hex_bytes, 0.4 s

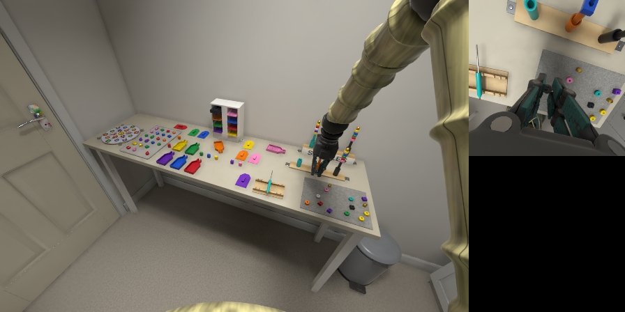R 358 539 592, 0 100 1, 93 0 -38, 14. Camera 1456, 0 62 79, 100 0 0

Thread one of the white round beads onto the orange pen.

B4988F4CE800800800FFF
